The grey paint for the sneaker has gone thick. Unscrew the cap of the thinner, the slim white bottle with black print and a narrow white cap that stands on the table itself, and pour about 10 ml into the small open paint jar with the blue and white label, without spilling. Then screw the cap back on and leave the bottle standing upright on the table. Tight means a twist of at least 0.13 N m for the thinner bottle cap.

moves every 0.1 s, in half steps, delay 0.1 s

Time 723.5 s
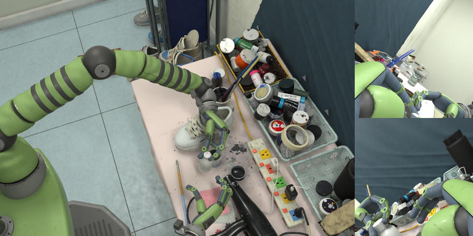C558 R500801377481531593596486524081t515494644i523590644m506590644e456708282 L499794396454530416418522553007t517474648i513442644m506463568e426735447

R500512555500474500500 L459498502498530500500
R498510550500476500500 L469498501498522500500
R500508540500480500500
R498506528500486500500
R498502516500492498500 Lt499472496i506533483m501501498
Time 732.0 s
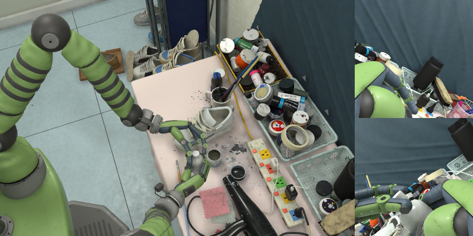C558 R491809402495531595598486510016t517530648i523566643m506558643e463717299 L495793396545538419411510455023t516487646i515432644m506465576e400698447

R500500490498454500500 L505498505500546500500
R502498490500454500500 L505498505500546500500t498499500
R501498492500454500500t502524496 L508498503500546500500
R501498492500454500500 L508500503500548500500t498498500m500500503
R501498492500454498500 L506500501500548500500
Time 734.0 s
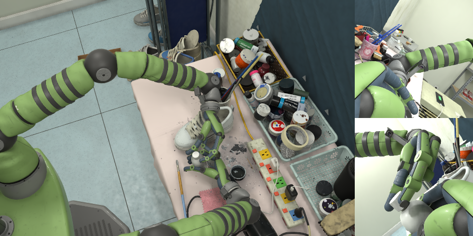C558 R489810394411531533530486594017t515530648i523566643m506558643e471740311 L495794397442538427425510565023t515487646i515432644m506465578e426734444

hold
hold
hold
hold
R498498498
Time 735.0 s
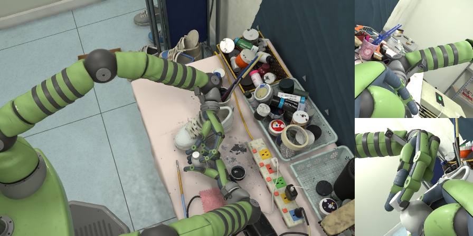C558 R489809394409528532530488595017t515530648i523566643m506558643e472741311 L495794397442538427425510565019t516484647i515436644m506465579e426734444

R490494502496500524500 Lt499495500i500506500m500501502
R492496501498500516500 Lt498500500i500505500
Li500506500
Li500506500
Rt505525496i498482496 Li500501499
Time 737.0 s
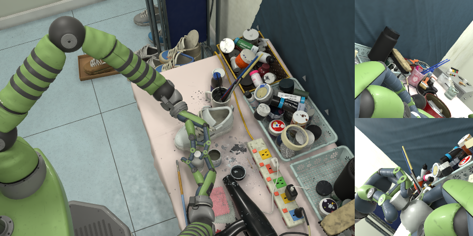C558 R488808400450518585585493551018t515531648i524567643m506559644e468727291 L495793396505537407401511499006t516473647i515441645m507463572e405707455

R497498506500548500500 L490500498500454500500
R497498506500548500500 L490500496502452502500
R499498506500548498500 L490500496500452502500i504533483m500500496
R499496506500548498500 L490498496500452502500
R501498506500548498500e499494542 L490500496500452500500
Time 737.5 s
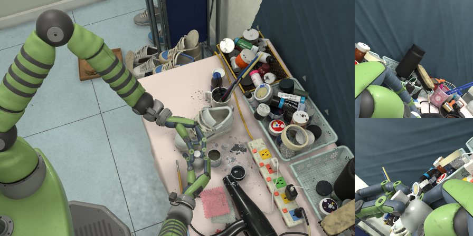C558 R490808402483517597598493519018t515531648i524567643m506559644e467725292 L495793395536537414407510465006t516473647i515441645m506463571e400701453

R501498506498548500500 L492500497502452500500
R501498504498548500500 L492500497502454500500
R501498504498540500500 L494500497502460500500
R500498502500532498500 L494500497500468500500
R502498500500520498500 L496496499500480500500
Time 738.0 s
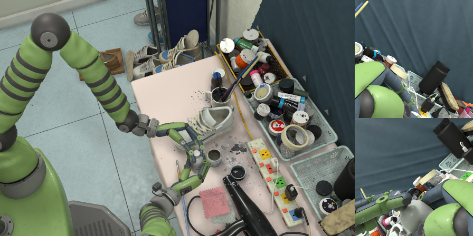C558 R492808404514518597599493487018t514531648i524567643m506559644e467725302 L495793395560538430422510438006t517473647i516441645m506463570e401696443

R500498500 L498494500
Rt506525496i497480495m499499500 L500488502
L500488500
L500488500
hold
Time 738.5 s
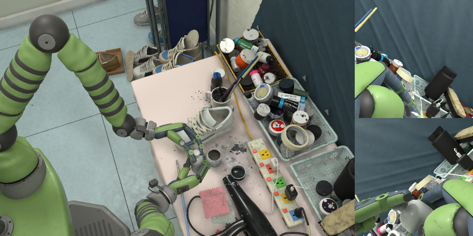C558 R492808404519518597598492483018t515531648i524567643m506560644e467726303 L495792396563538433425510435006t516473647i515441645m506463570e400695442

hold
hold
hold
L498488502
L498480502
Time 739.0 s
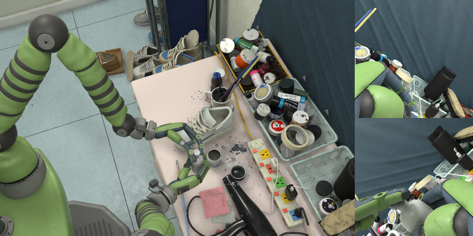C558 R492808404518518597598493483018t515531648i524567643m506560644e467726303 L495792396563538432425510435006t516473647i515441645m506463570e400694442

L495466505
L490458515500504500500
R500498500496502499500 L478462537500510500500e452476523
R506502501492504499500 L464476561500514500500
R514504502484508498500 L455490582500518500500t500475498m500500497
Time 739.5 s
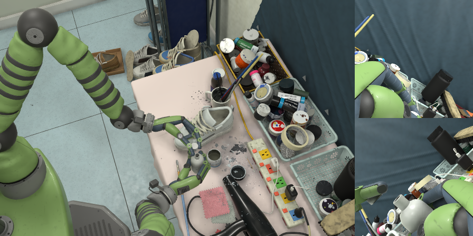C558 R493808404519520596598492482018t516531648i524567643m506560644e467725303 L492785401560538430422510438006t517472647i515441645m506463570e391690445

R520508503477514494500 L449494591500520500500
R526510504469518493500 L447496595500522500500
R528512502464522494500 L447496595500522500500i504534482m501501497
R530512503462522496500 L447498593500522500500
R530512503460522496500 L447498593500522500500
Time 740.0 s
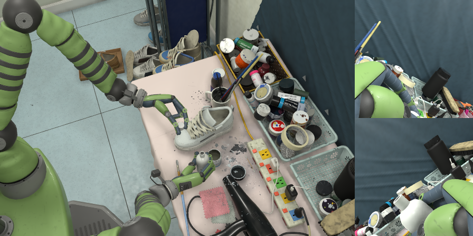C558 R500813404533541585594483471018t516531648i524567643m506560644e463720311 L479784423548538421413510452003t517470648i516442645m507463569e379690458

R528512502458522498500 L450498589500522500500i504533483
R526514502458522499500 L451498583500522500500
R522516501457520501500 L456500572500518500500
R520520501457518501500 L462500561500514500500i506534482
R514524500455514501500 L473498544500512500500
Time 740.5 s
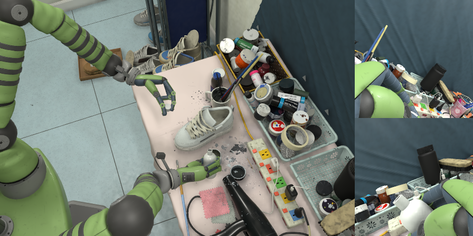C558 R506817403544563565590473465018t516531648i524567643m506560644e458714322 L470784438537538415407510463003t517470648i513442644m507463569e372692466

R510528500455512503500 L481498529
R506534499455508503500 L489498517500506500500t498477496i505532483
R502536498457506505500
R500536498461502504500t503525496i497480495m501499500
R500530498467500503500
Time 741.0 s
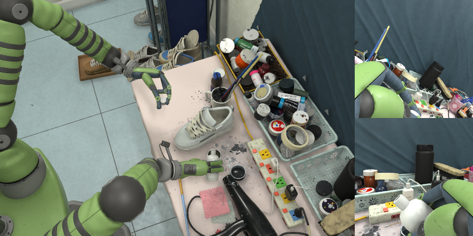C558 R508827402545582536589464471018t515531648i524567643m506560644e454715332 L468784443534538414406510467004t516471648i517442645m507463568e371692467

R500522498475500502500
R498514498484500501500
R498508498490500500500
hold
hold
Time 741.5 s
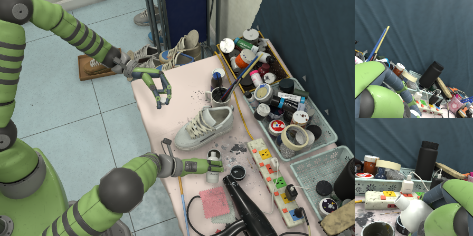C558 R508830401544586528589462475018t515531648i523567643m506560645e452716337 L468784442534538414406510467004t516471648i518442645m507463568e371692467

hold
Lt501477497i502532484
hold
hold
L501496496
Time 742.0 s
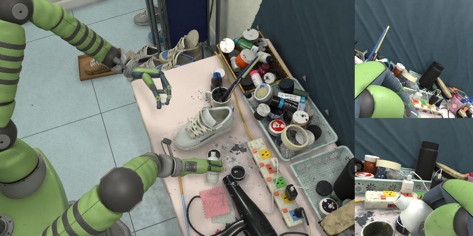C558 R508830402544585528589462475018t515531648i523567643m506560645e452716337 L468784442534538414406510467003t518471648i513442644m507463568e371692467

hold
hold
Lt498477497
hold
hold
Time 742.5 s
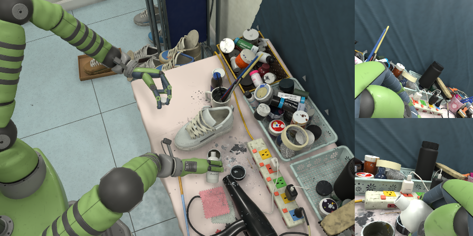C558 R508830402544585528589462475018t515531648i523567643m506560645e452716337 L468784442534538414406510467003t518471648i513442644m507463568e371692467

R499504508492502501500
R497512518484502501500
R497512518473500504500 Lt497477497i506532484
R496506510465500505500
R498498498459500506500t502529495i497473492m499488494
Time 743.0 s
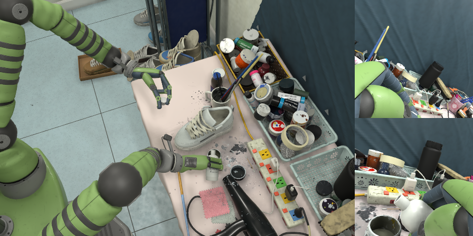C558 R507832403543589515590461479018t515531648i523567643m506560645e450718342 L468784442534538414406510467003t517470648i515442644m507463568e371692467

R497494493457500505500
R498492490455500505500
R498492490455500505500
R497490491457500505500
R497490491457500505500
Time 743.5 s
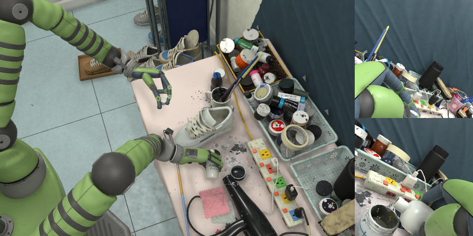C558 R507832400539591485591460493014t512532648i525564643m506557642e446718349 L468784442534538414406510467003t516470648i515442645m507463568e371692467

R497488493457500503500
R499490496461500504500
R498494500486500502500
R500500500514500498500
R500504502535500495500
